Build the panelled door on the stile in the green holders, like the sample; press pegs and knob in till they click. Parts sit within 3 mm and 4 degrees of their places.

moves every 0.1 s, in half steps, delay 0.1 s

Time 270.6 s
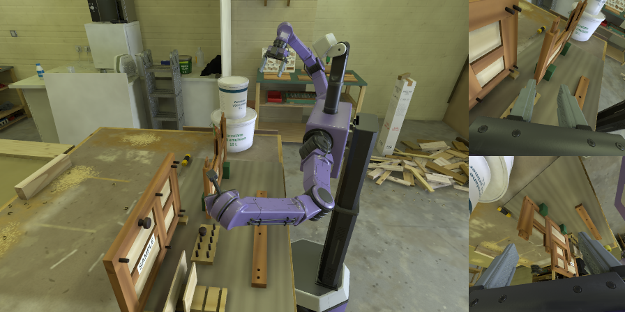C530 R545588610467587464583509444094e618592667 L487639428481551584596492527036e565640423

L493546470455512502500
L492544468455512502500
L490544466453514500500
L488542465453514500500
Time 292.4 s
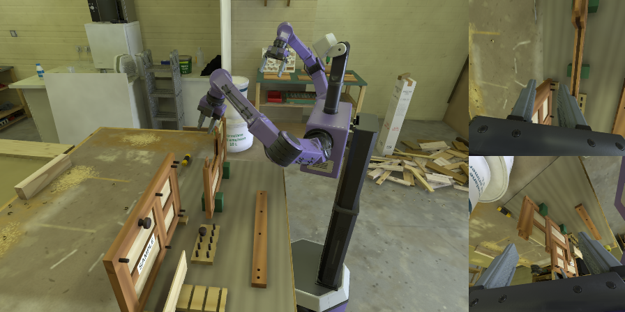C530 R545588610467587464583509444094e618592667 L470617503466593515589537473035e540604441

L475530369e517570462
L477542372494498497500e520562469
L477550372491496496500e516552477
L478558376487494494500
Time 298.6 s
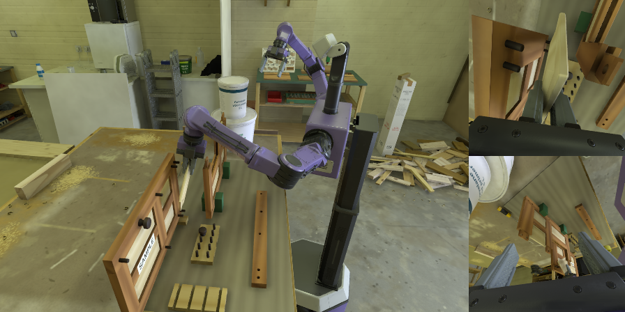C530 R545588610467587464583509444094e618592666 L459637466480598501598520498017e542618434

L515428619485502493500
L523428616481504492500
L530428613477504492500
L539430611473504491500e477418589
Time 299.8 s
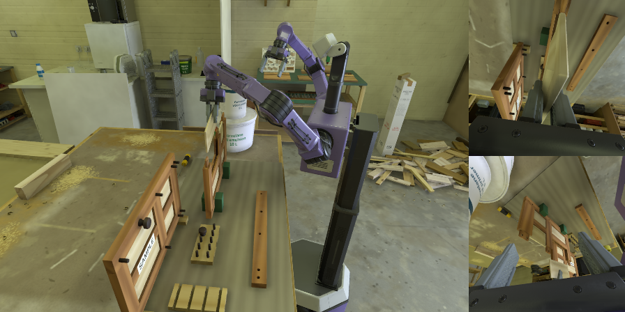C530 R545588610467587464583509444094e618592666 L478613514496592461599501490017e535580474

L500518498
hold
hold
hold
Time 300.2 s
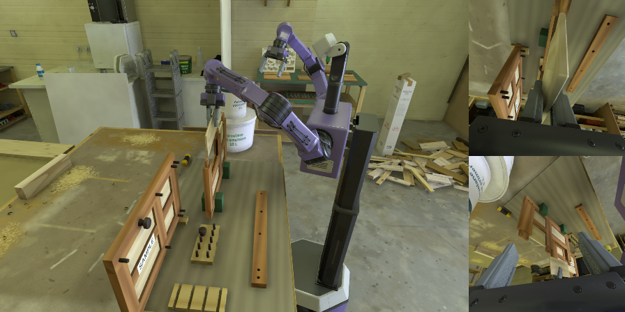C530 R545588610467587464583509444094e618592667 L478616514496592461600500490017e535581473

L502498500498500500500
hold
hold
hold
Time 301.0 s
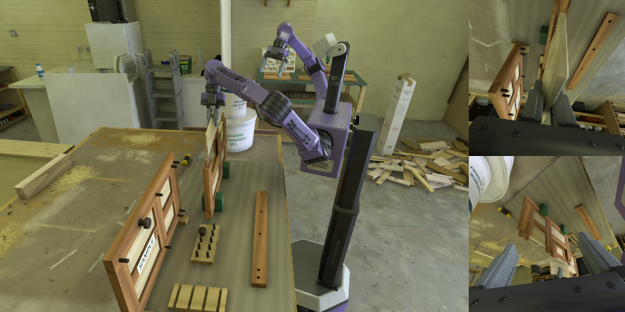C530 R545588610467587464583509444094e618592667 L478616513496591458600500490017e535580474

L501496496487500502500
L501496496487500502500
hold
hold
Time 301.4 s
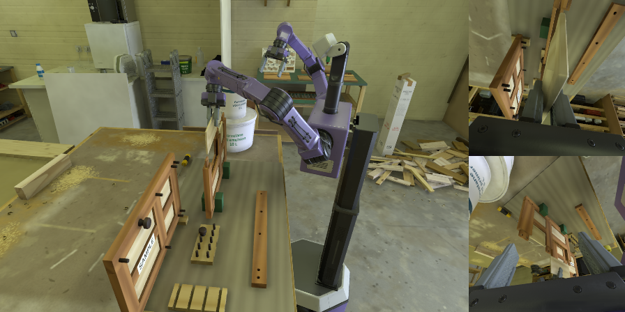C530 R545588610467587464583509444094e618592667 L478616513495587452600500490017e536579476

hold
hold
L500504500
L502508500
L502512500
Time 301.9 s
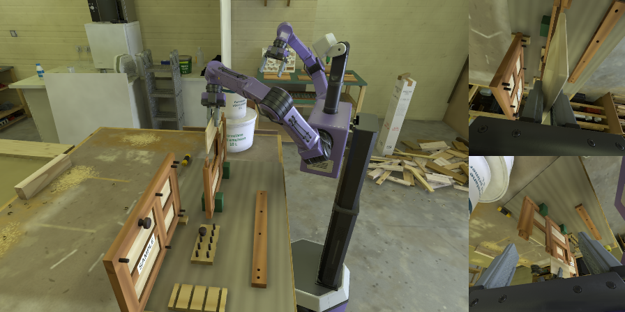C530 R545588610467587464583509444094e618592667 L478616513495587451600500490017e536578477

L502512500
L500514500
L500514500
L500514500
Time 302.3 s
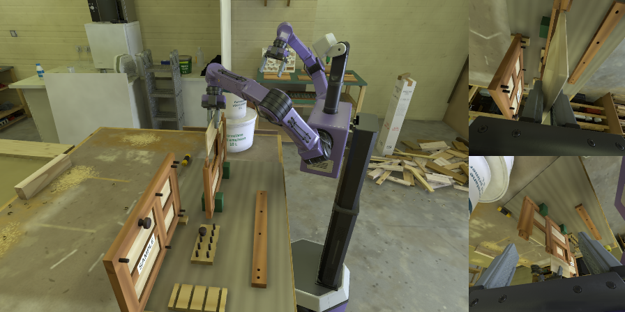C530 R545588610467587464583509444094e618592667 L478618513495587451600500490017e535579476

L500512500
L502512500
L502514500
L502514500
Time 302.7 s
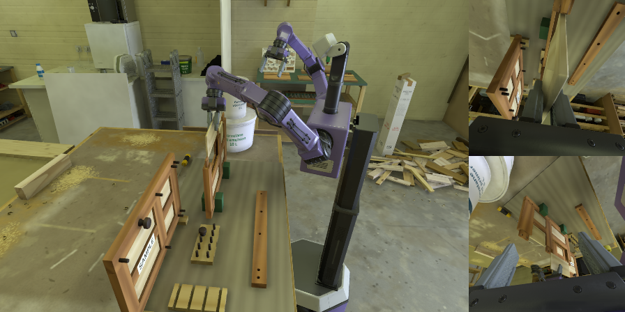C530 R545588610467587464583509444094e618592667 L478621513495587451600500490017e534581475

L500514500
L500514500
L500514500
L500512500
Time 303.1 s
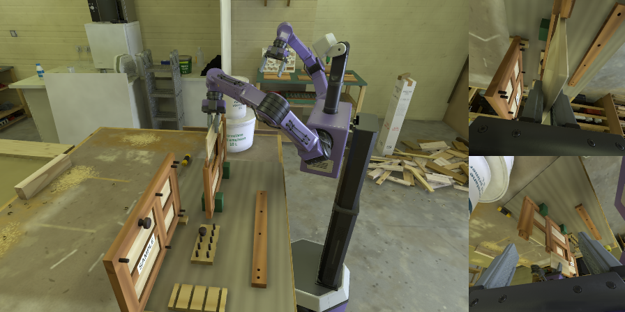C530 R545588610467587464583509444094e618592667 L478623513495587451599500490017e533582474

L500512500
L502514500
L502514500
L502514500
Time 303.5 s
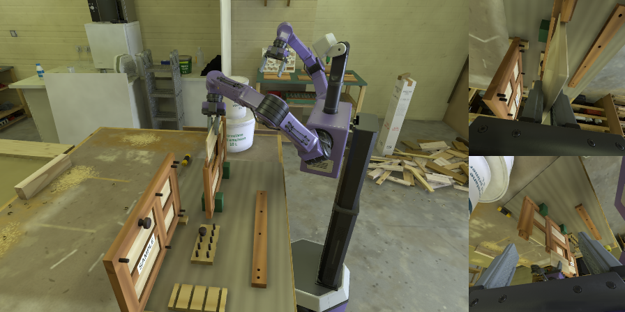C530 R545588610467587464583509444094e618592667 L478626513495587451600500490017e532583473

L500512500
hold
hold
hold
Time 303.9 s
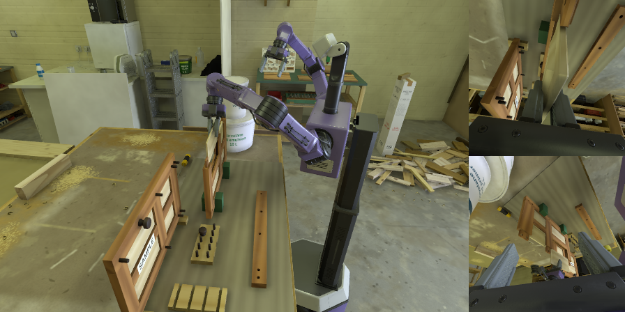C530 R545588610467587464583509444094e618592667 L478628513495587451600500490017e532584473

hold
L502502500
L502506500
L500512500
L500514500
L500514500
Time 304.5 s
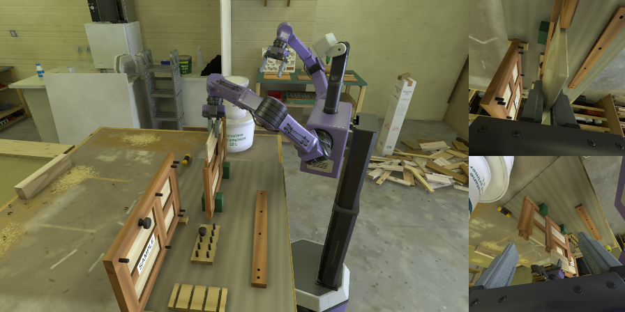C530 R545588610467587464583509444094e618592667 L478629513495587451600501490017e531585472

L500512500
L500512500
L502514500
L502514500
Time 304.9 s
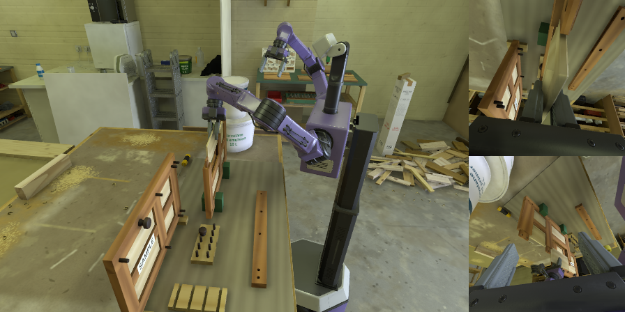C530 R545588610467587464583509444094e618592667 L478631513495587451600500490017e530586472

L500514500
L500514500
L500514500
L502512500
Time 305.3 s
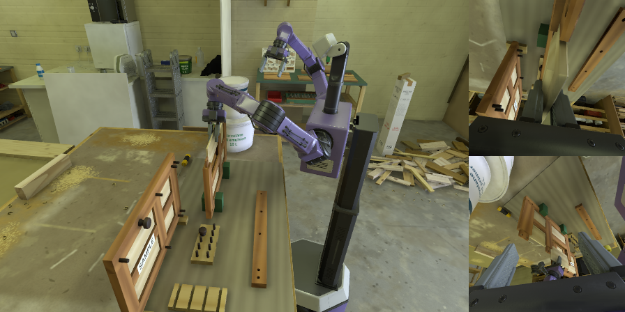C530 R545588610467587464583509444094e618592667 L478634513495587451600500490017e529587471

L502512500
L502512500
L500514500
L500514500
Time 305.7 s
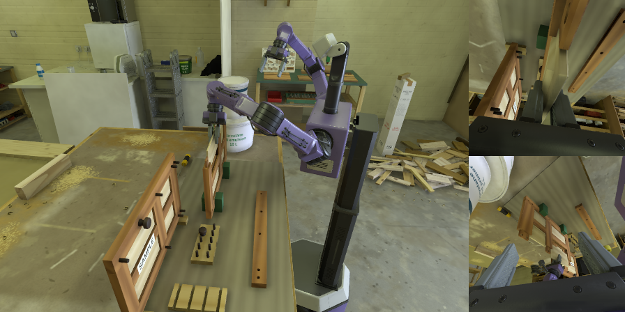C530 R545588610467587464583509444094e618592667 L478636513495587451600501490017e529588470

L500514500
L500514500
L500512500
L502512500
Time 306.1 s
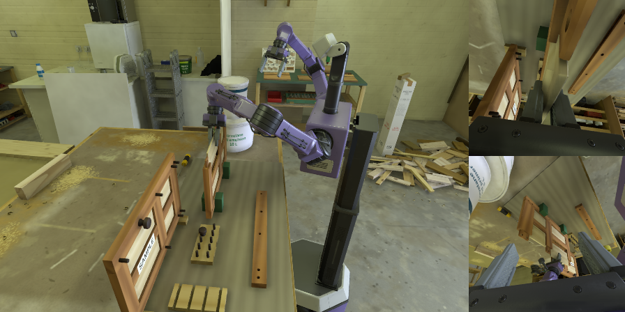C530 R545588610467587464583509444094e618592667 L478639513495587451600500490017e528590470

L502514500
L500514500
L500514500
L500512500
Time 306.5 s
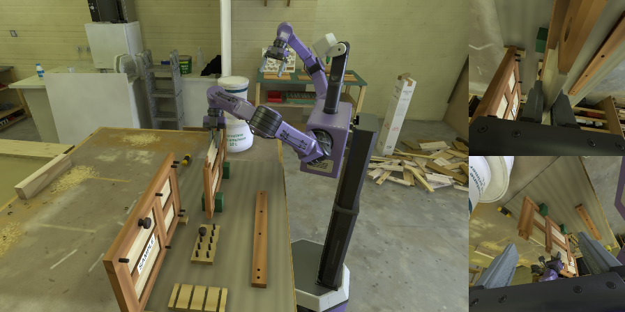C530 R545588610467587464583509444094e618592667 L478642513495587451600500490017e527591469

L500512500
L500514500
L502514500
L502514500
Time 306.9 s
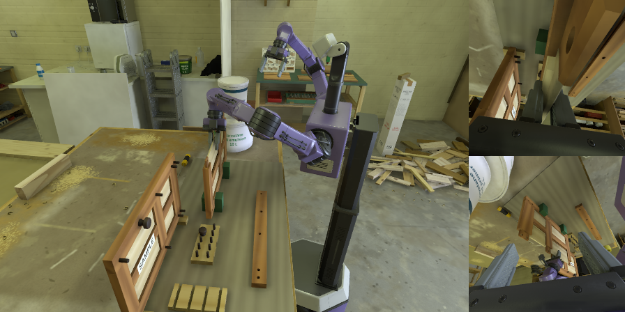C530 R545588610467587464583509444094e618592667 L478644513495587451600500490017e526592469

L500514500
L500514500
L500514500
L502512500
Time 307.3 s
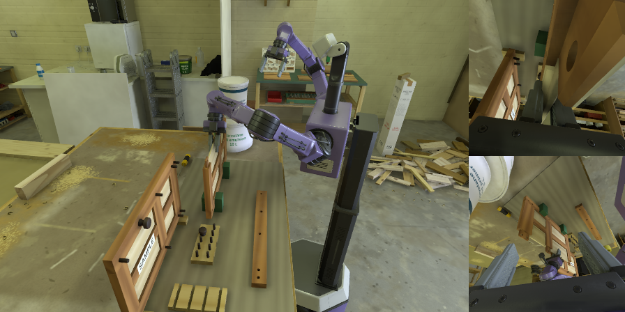C530 R545588610467587464583509444094e618592667 L478647513495587451600500490017e525594469

hold
hold
hold
L500502500
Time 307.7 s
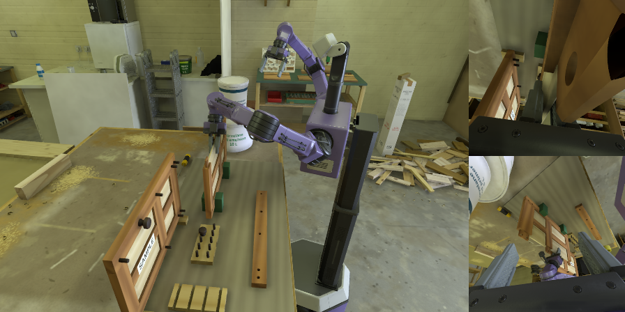C530 R545588610467587464583509444094e618592667 L478648513495587451599501490017e525594468

hold
L500500500
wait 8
R500504520502506498500 L500500500500500500514
R500508543503510494500 L500498502
R500512567505518493500 L501486508
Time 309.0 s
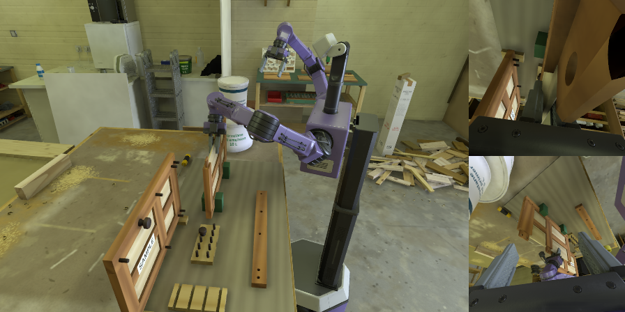C530 R545588610467587464583509444094e618592667 L478648513495587451600501490017e525594468

R500514579508524491500 L503470519
R498514575510522492500 L503454527
R501510563508518491500 L504444533
R501506539 L506438534
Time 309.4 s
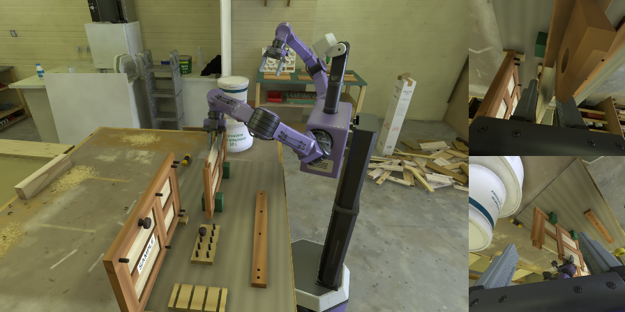C530 R545590622467590472576507435094e621593668 L479644515495587451600500490031e525592471

L511438530502500500500
R499502504 L535450506511502508500
L565468479521502516537
R500498498 L586496453531502522500
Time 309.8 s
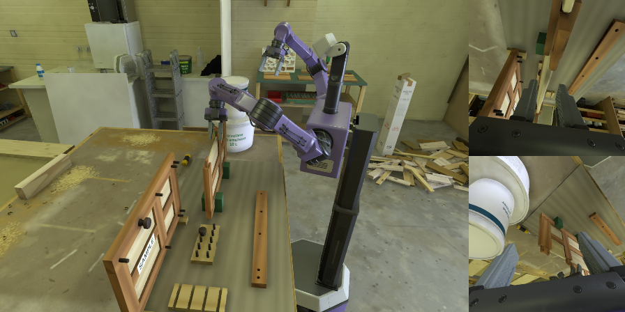C530 R545591627468591475573506432094e622593668 L480635520494587451599501490031e528587475

L591522437534500525500
L583554436539500521500
L569580444540502517500
L553602457537506509500
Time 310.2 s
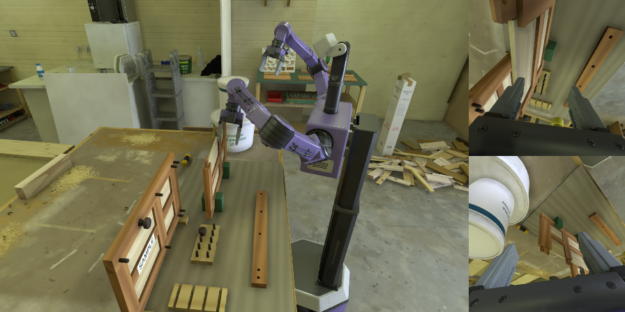C530 R545590627468591475573507432094e622593668 L495636511481593470598517491068e535596451

L537618466532510502500
L522626471528514493500
L513628474521520484500
L511622472515526476500
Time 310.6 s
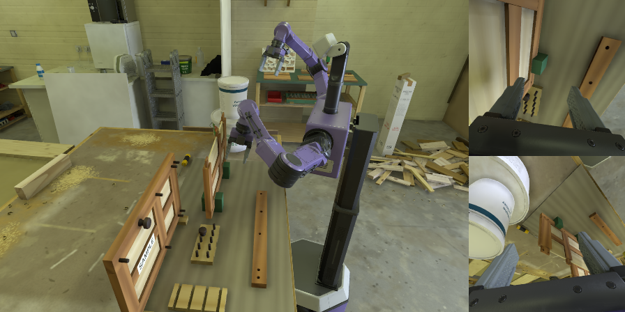C530 R545591627468591475573507432094e622593668 L502654504477597490597522490068e543620433

L514614470507532473500
L523600464503534472500
L528586456501532474500
L532566457500524480500
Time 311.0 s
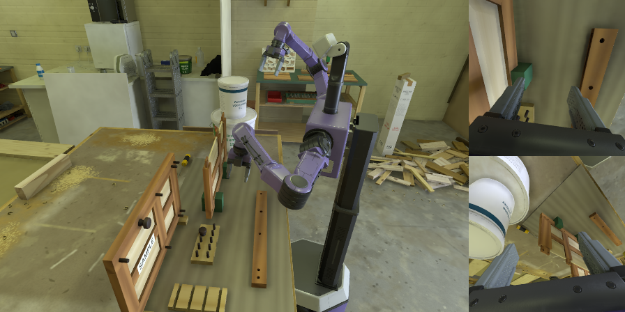C530 R544591627468591475573507432094e622593668 L504674499490600499596509474068e550635428

L529548465500516488500
L520528477499510494500
hold
hold
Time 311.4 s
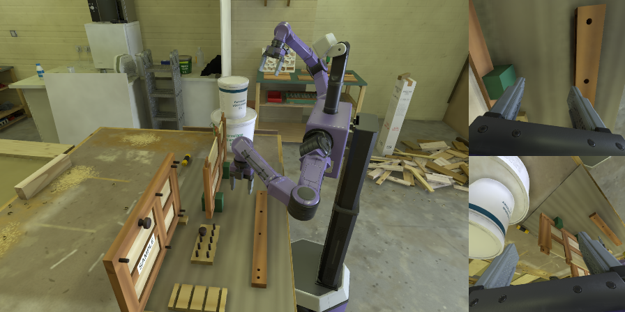C530 R545591627468591475573507432094e622593668 L508683493499600500593501463068e557643425

hold
hold
hold
B500500505
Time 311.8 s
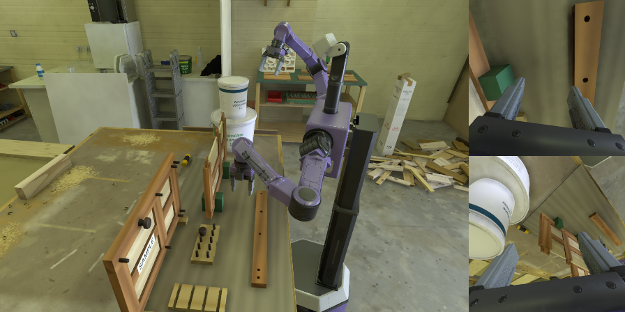C530 R544591627468591475573507432094e622593668 L509684492500600500592500462068e557644425

B500500518
B500500536
R499500496 B500500552
R497500493 L499502496 B500500561
